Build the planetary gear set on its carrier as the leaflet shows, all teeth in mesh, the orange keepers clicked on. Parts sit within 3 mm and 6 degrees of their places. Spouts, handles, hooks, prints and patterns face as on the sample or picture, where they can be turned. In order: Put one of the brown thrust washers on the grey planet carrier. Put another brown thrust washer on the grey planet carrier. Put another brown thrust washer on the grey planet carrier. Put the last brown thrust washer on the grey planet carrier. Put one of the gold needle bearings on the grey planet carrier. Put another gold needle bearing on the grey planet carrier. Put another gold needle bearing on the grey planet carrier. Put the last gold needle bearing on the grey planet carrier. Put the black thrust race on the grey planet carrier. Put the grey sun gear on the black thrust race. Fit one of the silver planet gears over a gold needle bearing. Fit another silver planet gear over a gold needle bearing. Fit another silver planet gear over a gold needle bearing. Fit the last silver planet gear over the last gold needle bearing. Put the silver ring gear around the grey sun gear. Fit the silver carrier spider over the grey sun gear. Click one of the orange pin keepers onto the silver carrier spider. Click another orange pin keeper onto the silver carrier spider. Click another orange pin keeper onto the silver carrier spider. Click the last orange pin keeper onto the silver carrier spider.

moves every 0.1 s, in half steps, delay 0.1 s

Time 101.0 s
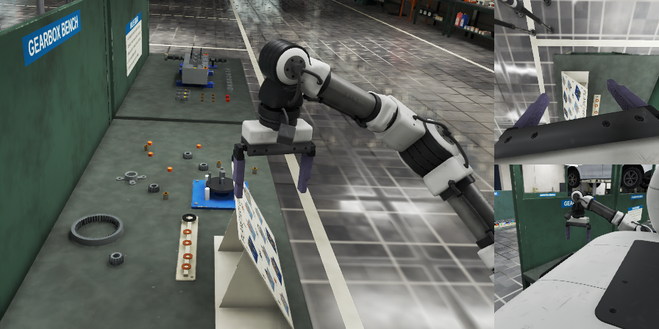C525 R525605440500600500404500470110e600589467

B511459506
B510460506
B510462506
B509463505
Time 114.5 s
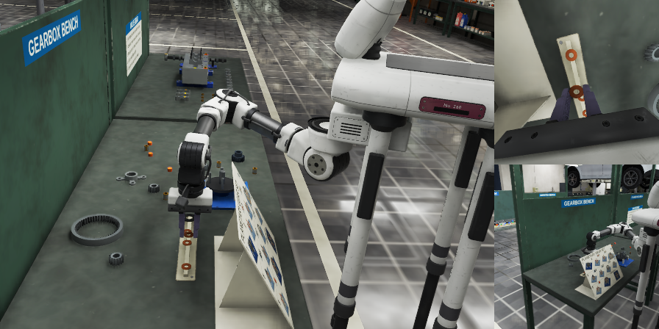C525 R480683526499600500400499494025e500619614

R494470609502500499500
R494486614e573512575
R494492614
R497498614
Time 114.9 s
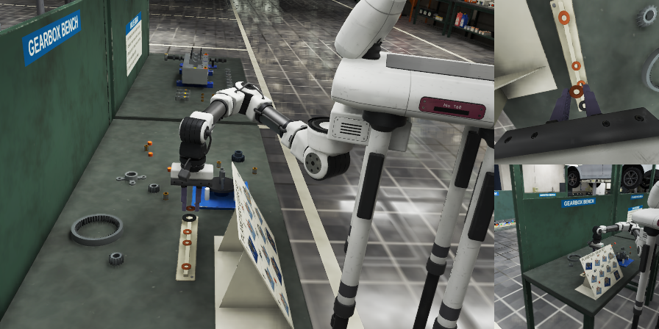C525 R479675546500600500400500494025e514618630

R500500614
R506502615
R512500613
R517500614
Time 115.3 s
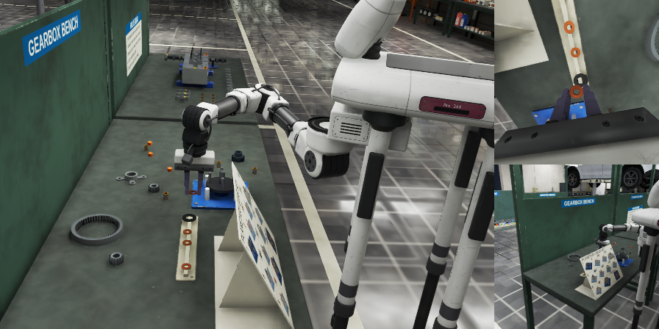C525 R479675569500600499400500494025e531622643

R522500613
R526500613
R531500609503500500500
R537500607
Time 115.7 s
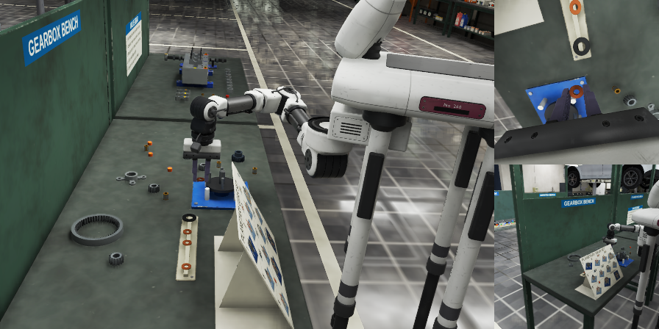C525 R483675592500600499400499494025e551625652

R541500606502500499500
R544500607
R544500604
R539502590e572520499
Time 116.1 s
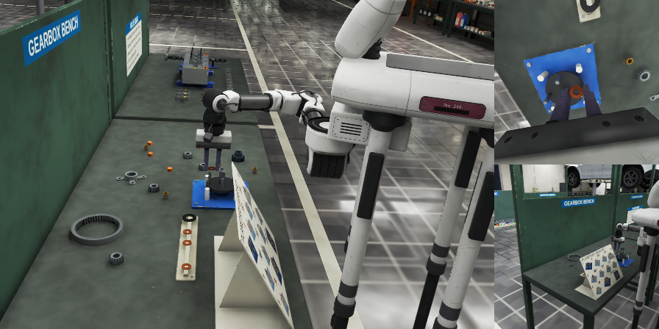C525 R491675613500600500400500494025e571628655

R533502575
R521508549
R510510527
R502512509
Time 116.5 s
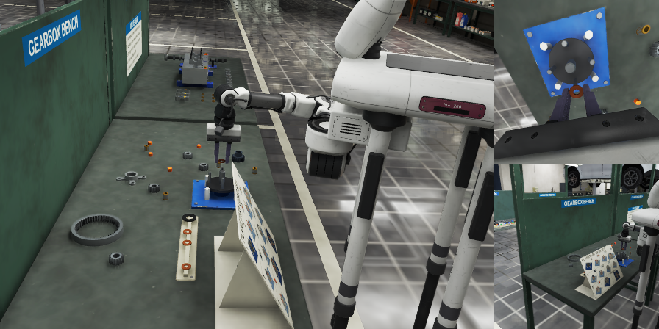C525 R498675628500600500400500494025e583632654

R500510503
hold
hold
hold
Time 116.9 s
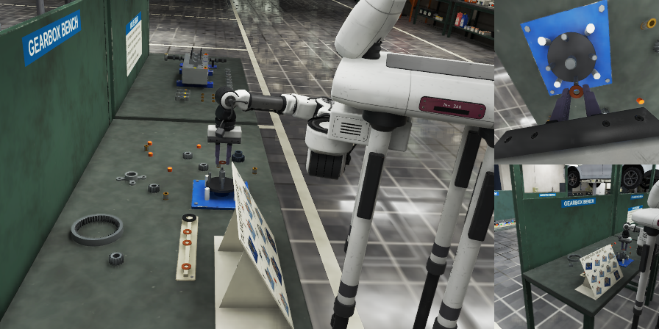C525 R498677630500600500400500493025e584633654

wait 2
R500502493
R499506488
R498512491
R498516497
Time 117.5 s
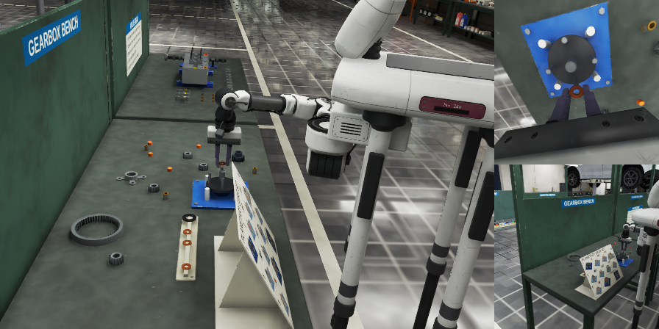C525 R498678628500600500400500494025e584633654

R500518500
R500520500
R502528499
R502536499
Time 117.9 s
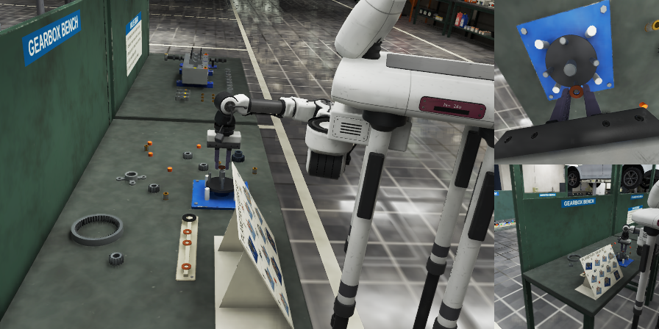C525 R498682628500600500400500494025e584635654

R500542500
R500540500500500500500
R500528500
R500516500
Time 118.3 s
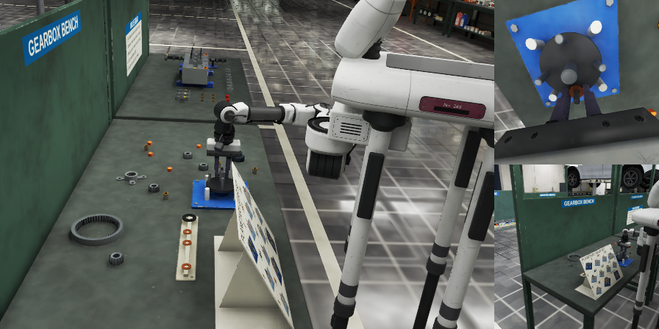C525 R498690628500600500400500494025e584638654

hold
hold
R500504500
R500500500500500500510
R500500500500500500505
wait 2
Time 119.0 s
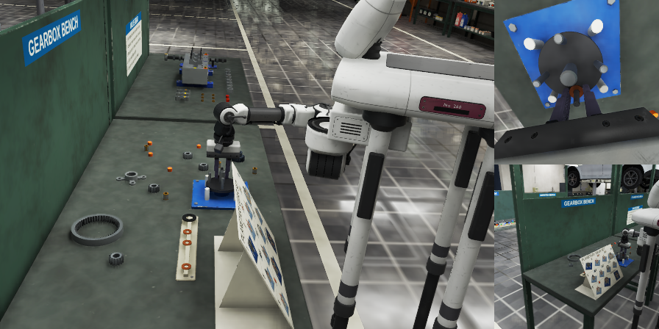C525 R498690628500600500400500494025e584639655

R500496500
R500480500
R499458498
R494434489
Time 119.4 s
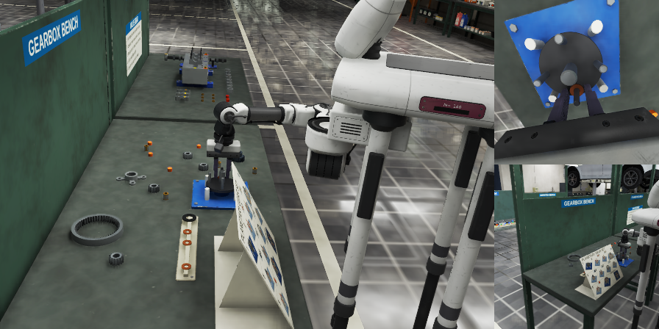C525 R498689628500600500400500494030e584638655

R487424472
R475442439
R463472413500500500508
R456494396
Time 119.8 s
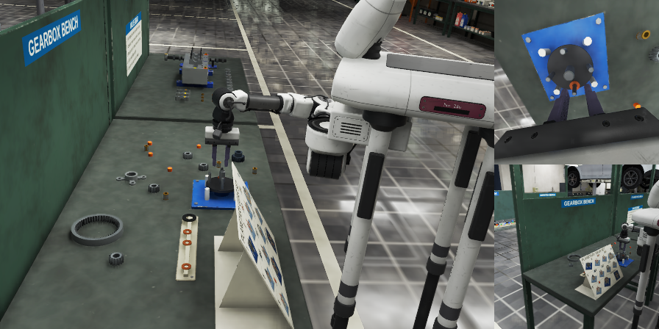C525 R495676622500600500400500494030e579631655

R455498392
R459500391
R462500391
R466502391
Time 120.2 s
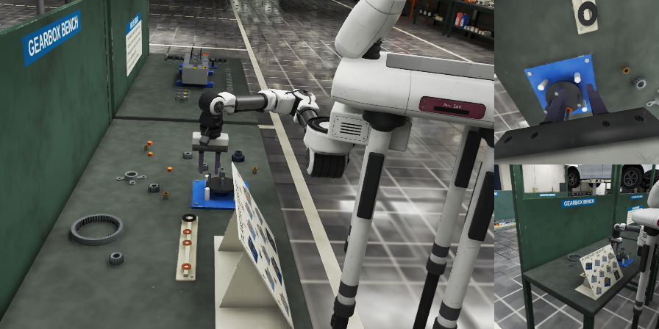C525 R487675601500600501400500494038e560626653

R470500388
R476500386
R480500385
R486500386
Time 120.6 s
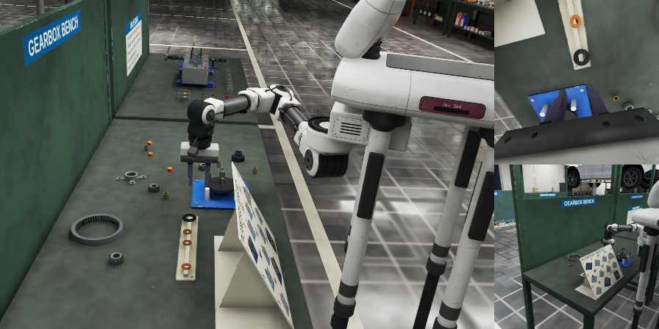C525 R481675579500600501400500494038e539622647

R490500386e407490445
R494500385
R499500384
R502500384497500500500
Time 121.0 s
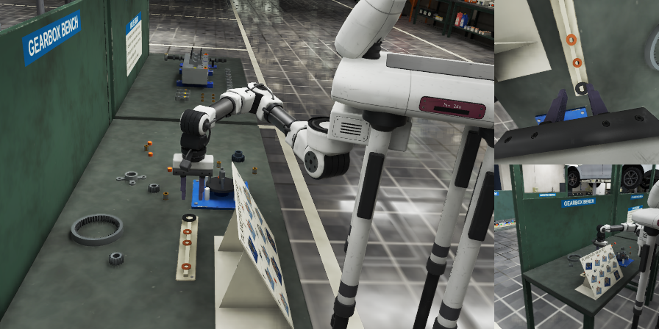C525 R479675556500600501400500494038e520620636

R504502385
R504506385
R504512385500500500500
R504522388
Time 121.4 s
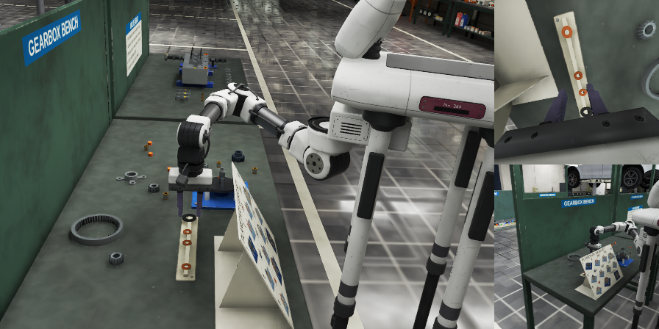C525 R479676533501600501400501494038e504617620

R504532395
R504546418
R503554443
R500550473
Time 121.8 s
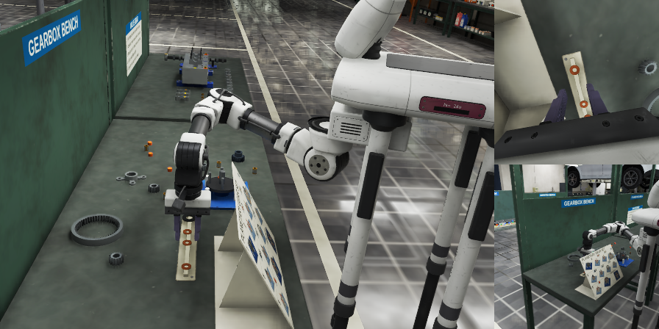C525 R480682513501600501400501494038e493618602

R500536490
R500520500
R501510502
hold
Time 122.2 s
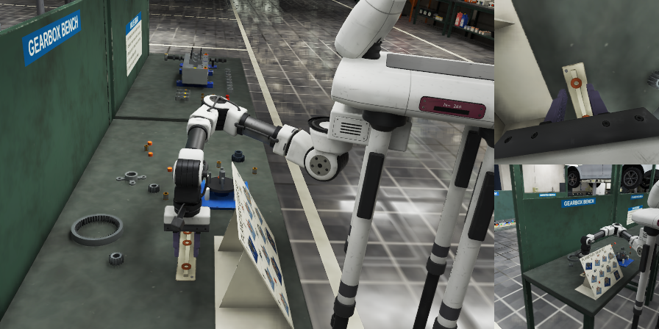C525 R480690509501600501400501494038e490622598

R500504500
R500502500
hold
hold
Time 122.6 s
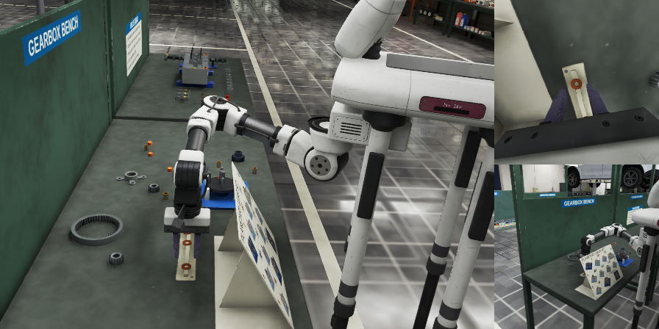C525 R480690509500600501400500494038e490622598

R500516500
R500534500
R500542500
R500536500
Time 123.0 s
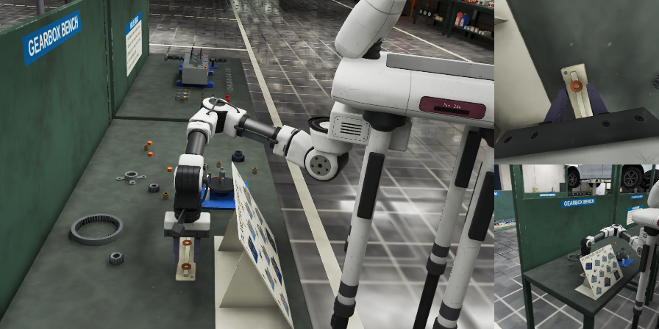C525 R480695509500600501400501494038e490623598

R502524499
R500514500
R500506500
hold
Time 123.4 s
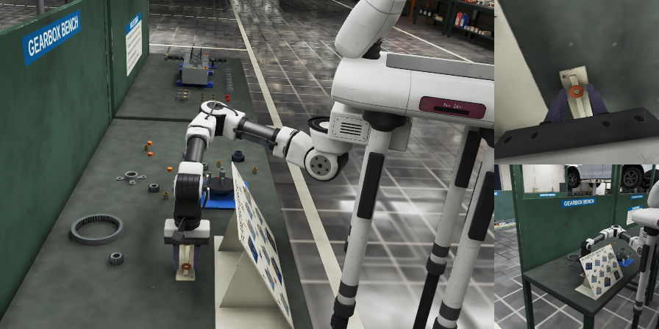C525 R480699509500600501400500494038e489626598

hold
R500500500500500500481
hold
hold
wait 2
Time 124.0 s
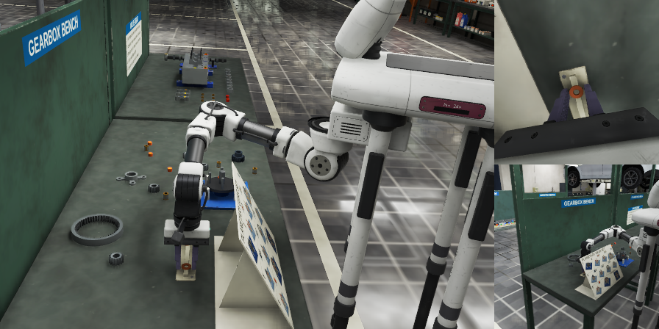C525 R480699509500600501400500494025e489626598

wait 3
R500480500
R501456502
R500426513
R497408527
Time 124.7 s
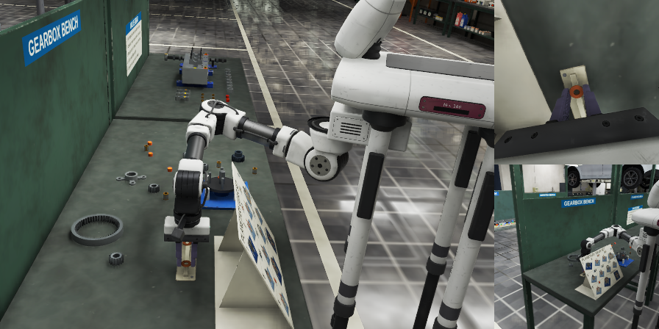C525 R480695509500600501400500494024e490624598

R496412555e533468555
R498430581e546478576
R497454604
R496470612
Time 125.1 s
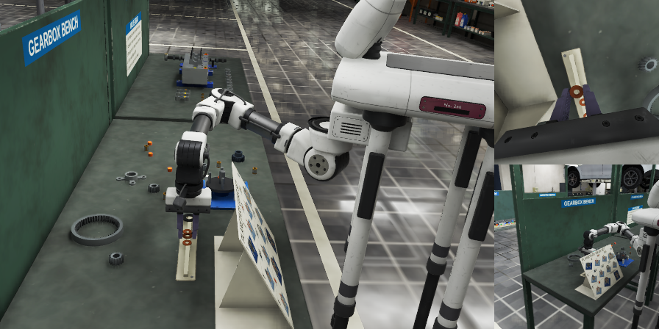C525 R480679519500600500400500494024e496618608

R497484614
R497494617
R497498617
R498500618
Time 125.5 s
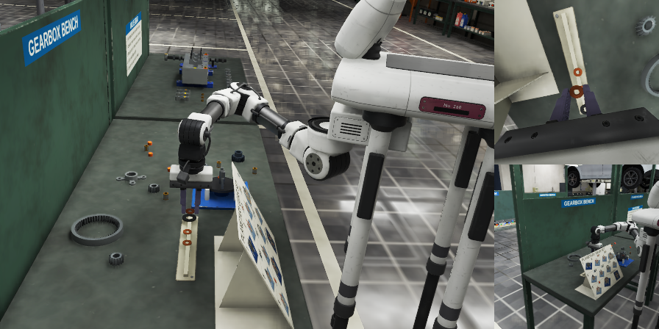C525 R479675542500600500400500494024e510617627

R501500616
R506500615
R511500616
R517500617
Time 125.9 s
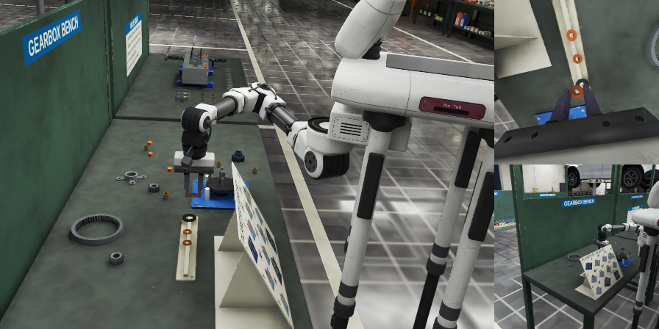C525 R479675565500600500400500494024e528621641

R527500614
R536500610
R552500601
R563502592
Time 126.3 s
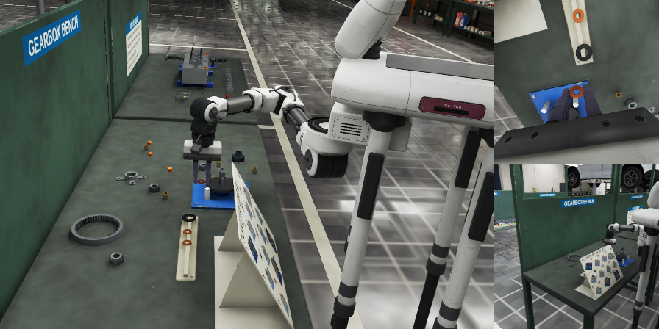C525 R484675588500600500400500494024e549624651

R564504580
R556506566e593526511
R538512541
R520516520
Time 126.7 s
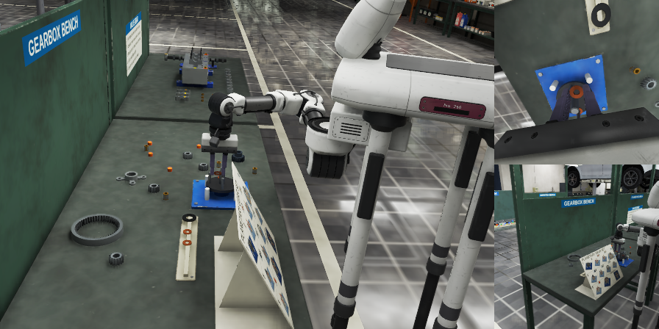C525 R496675604500600500400500494024e571629655

R505516506
R501512502
hold
hold
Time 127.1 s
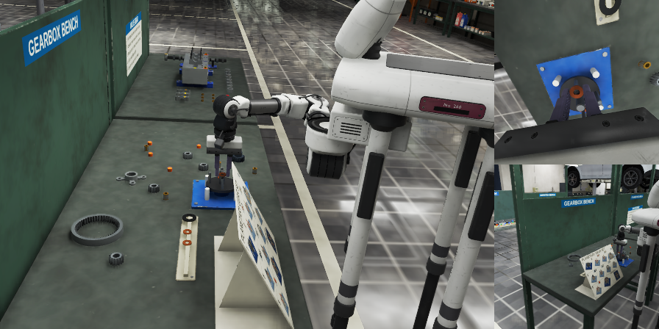C525 R499678607501600500400501494024e574631655

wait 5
R500504500
R501510502
R501514502
R501518502
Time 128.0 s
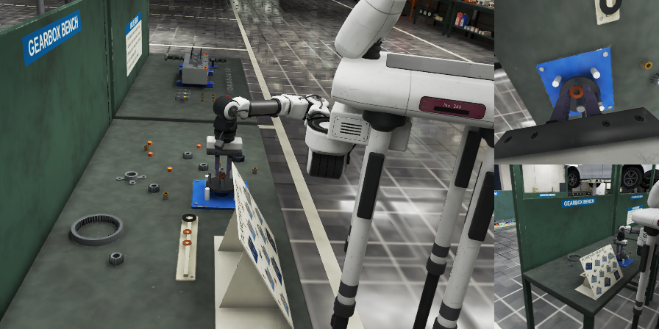C525 R499679607501600500400501494024e575632655

R500528500
R500536500
R500542500
R500540500
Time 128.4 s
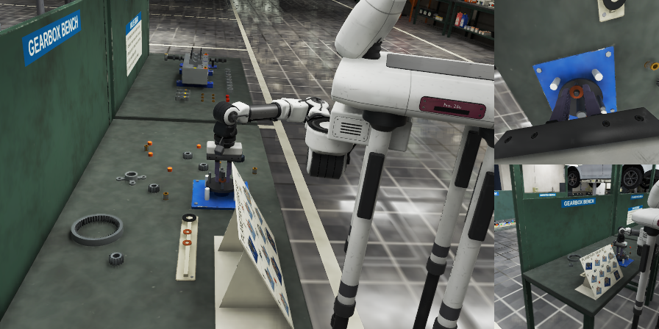C525 R499684607501600500400501494025e575634655

R500530500
R502518499
hold
hold
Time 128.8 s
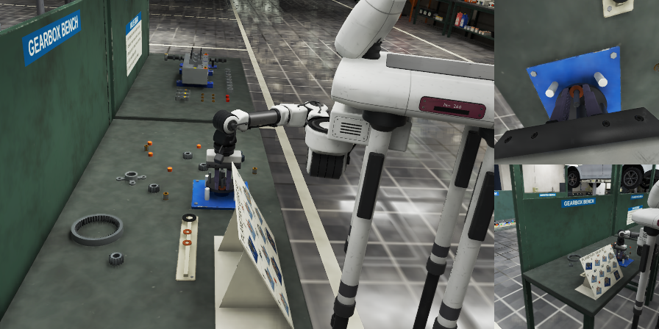C525 R499690607501600500400501494024e575637655

R500504500500500500510
R500504500500500500505
hold
hold
R502500499
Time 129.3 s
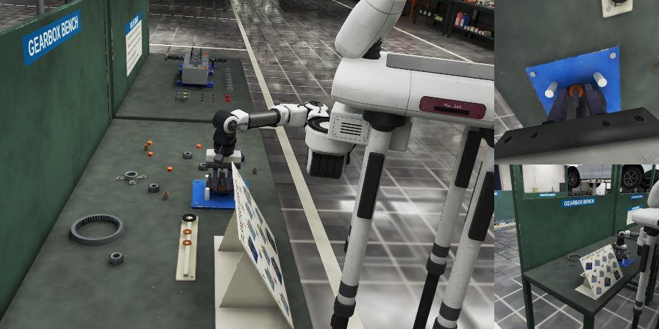C525 R499690607500600500400500494034e575637655

R500484500
R499460498
R490432493
R476420481
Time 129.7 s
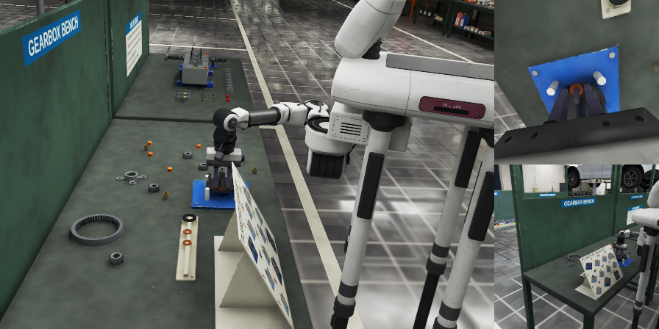C525 R499687607501600500400501494029e575635655

R447440459
R426470437499500498508
R425494416
R439500404
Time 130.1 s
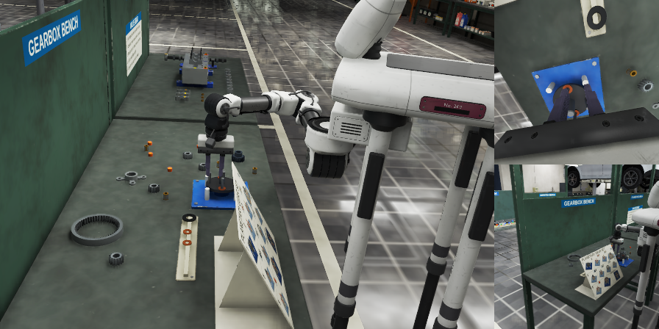C525 R490675600501600500400501494029e561627654

R458500392
R471500387
R482500384
R489502384
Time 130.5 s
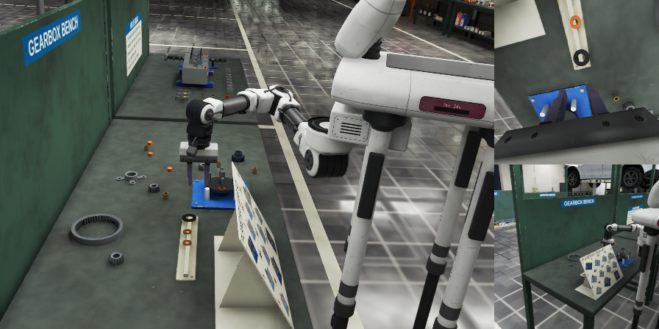C525 R481675579501600500400501494037e539623647

R493504383
R493508383
R494518385
R495532392
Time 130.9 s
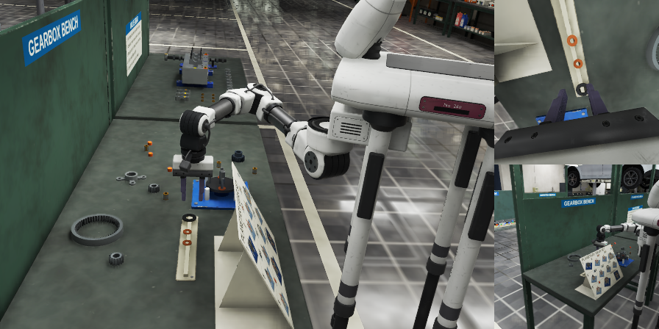C525 R479676556501600500400501494037e520620636

R497548415
R497558442
R498552474
R498536491
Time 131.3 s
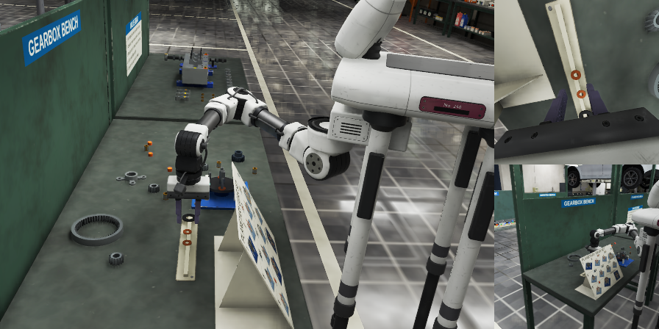C525 R478685538501600501400501494037e506622624

R500520500
R500512500
R500506500
hold
